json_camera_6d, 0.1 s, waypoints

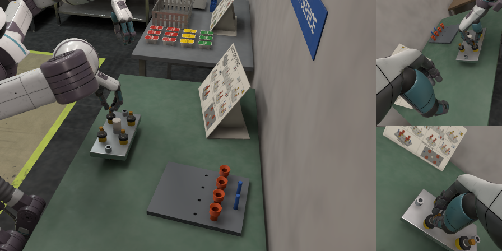R -319 -79 1484, -5 81 59, 100 6 1, 3, tips 21 46 153, 34 68 155, 9 70 154. L -297 -396 1657, -6 80 59, -62 -49 61, 50, tips 21 -23 153, 30 -93 155, 6 -94 154. Base. Camera 981, 6 -80 -59
{"right": {"position": [-0.319, -0.079, 1.484], "rotation": [0.032, -0.589, 0.807, 0.998, 0.062, 0.005], "gripper": 0.003, "thumb": [0.021, 0.046, 0.153], "index": [0.034, 0.068, 0.155], "middle": [0.009, 0.070, 0.154]}, "left": {"position": [-0.297, -0.396, 1.657], "rotation": [-0.783, 0.330, -0.526, -0.619, -0.495, 0.610], "gripper": 0.050, "thumb": [0.021, -0.023, 0.153], "index": [0.030, -0.093, 0.155], "middle": [0.006, -0.094, 0.154]}, "base": [0.000, 0.000, 0.000]}

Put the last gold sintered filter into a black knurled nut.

{"right": {"position": [-0.319, -0.072, 1.489], "rotation": [0.027, -0.589, 0.808, 0.998, 0.063, 0.012], "gripper": 0.001, "thumb": [0.022, 0.056, 0.150], "index": [0.033, 0.062, 0.153], "middle": [0.009, 0.064, 0.152]}, "left": {"position": [-0.296, -0.396, 1.656], "rotation": [-0.778, 0.335, -0.532, -0.625, -0.492, 0.605], "gripper": 0.049, "thumb": [0.021, -0.023, 0.153], "index": [0.030, -0.093, 0.155], "middle": [0.006, -0.094, 0.154]}, "base": [0.000, 0.000, 0.001]}
